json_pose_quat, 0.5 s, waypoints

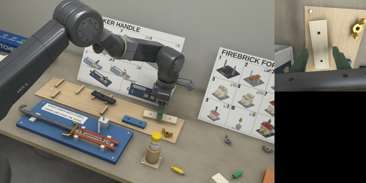R 326 -658 46, 0 0 -100, -89 45 0, 54. Base. Camera -494 -298 772, 77 -24 -59, -23 -97 10
{"arm": {"position": [0.326, -0.658, 0.046], "rotation": [0.001, -0.525, 0.851, 0.000], "gripper": 0.054}, "base": [0.000, 0.000, 0.000]}

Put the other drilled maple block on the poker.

{"arm": {"position": [0.326, -0.658, 0.019]}}
